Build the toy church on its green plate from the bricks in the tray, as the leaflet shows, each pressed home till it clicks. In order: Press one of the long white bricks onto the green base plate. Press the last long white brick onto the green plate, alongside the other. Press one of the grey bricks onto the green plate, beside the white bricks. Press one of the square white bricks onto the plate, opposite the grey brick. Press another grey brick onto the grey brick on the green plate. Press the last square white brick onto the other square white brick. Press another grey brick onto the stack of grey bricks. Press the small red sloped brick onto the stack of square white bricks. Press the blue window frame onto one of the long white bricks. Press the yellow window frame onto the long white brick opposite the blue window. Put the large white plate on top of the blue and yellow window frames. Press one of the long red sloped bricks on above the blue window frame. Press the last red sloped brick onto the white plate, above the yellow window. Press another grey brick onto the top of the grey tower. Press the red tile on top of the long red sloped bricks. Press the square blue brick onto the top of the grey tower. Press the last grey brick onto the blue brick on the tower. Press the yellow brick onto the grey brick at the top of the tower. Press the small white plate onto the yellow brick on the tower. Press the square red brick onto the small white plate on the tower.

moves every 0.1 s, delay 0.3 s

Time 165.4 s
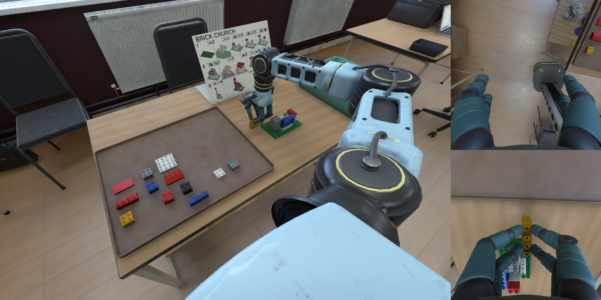C549 R530614393500600501444500583008t519489629i519514630m481513630r481489630e577550333 L376556237500600500572500569112t519566631i519434631m481434631r481566631e393527166 E456550

R547496530503501500500
R545502527
R535510520
R525518511t500526484i500458467m500459467
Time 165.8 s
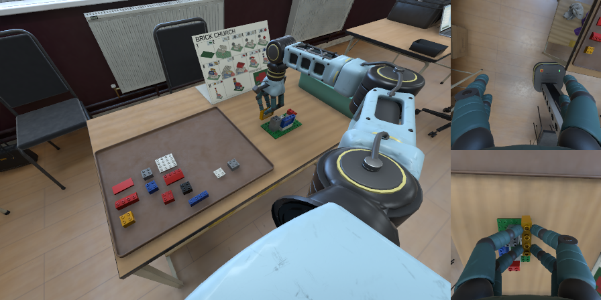C549 R542608401500600501444499583008t519489629i519514630m481513630r481489630e577549333 L376556237500600500572500569112t519566631i519434631m481434631r481566631e393527166 E456550

R514520504
R507517500
R503510498
R501505498501500500500
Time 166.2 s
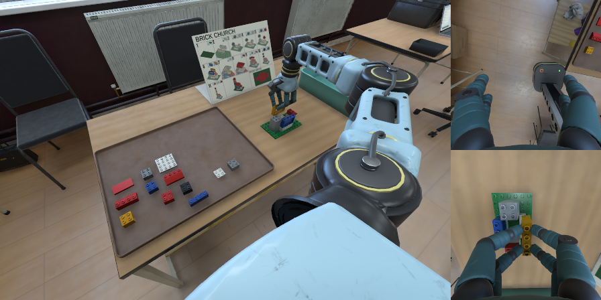C549 R555611409499600503445497583008t519489629i519514630m481513630r481489630e575550334 L376556237500600500572500569112t519566631i519434631m481434631r481566631e392527166 E456550

hold
hold
hold
hold
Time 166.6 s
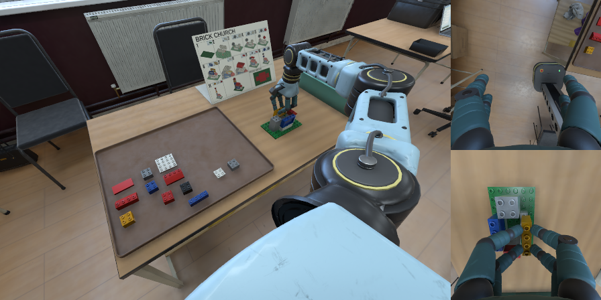C549 R557616409500600503445497583008t519489629i519514630m481513630r481489630e575551334 L376556237500600500572500569112t519566631i519434631m481434631r481566631e392527166 E456550

hold
R499498499
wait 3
R500499497
R500500495500500501500
hold
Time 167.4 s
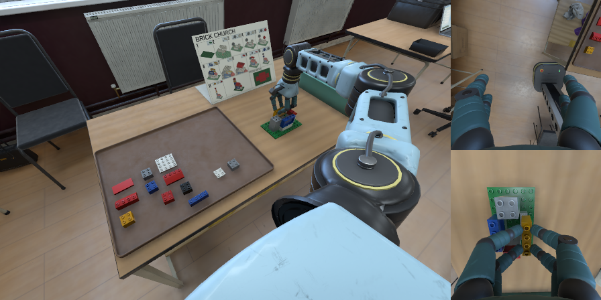C549 R556616409500600504445497583008t519489629i519514630m481513630r481489630e576551334 L376556237500600500572500569112t519566631i519434631m481434631r481566631e392527166 E456550

hold
hold
R500499499
hold
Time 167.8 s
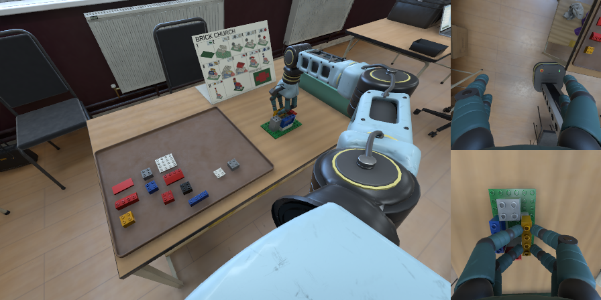C549 R556616408499600504445496583008t519489629i519514630m481513630r481489630e576550333 L376556237500600500572500569112t519566631i519434631m481434631r481566631e392527166 E456550

hold
R501500499
R501501498t500525485i500458466
R501501498
R501501498
R501501499
R501502499
R500501499
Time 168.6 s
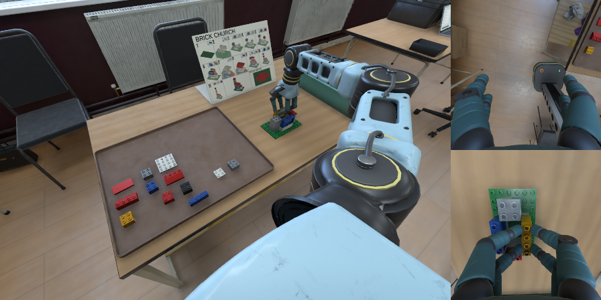C549 R557617408499600504445496583008t519489629i519513630m481513630r481489630e577550333 L376556237500600500572500569112t519566631i519434631m481434631r481566631e392527166 E456550

hold
hold
R500502499
R500504499
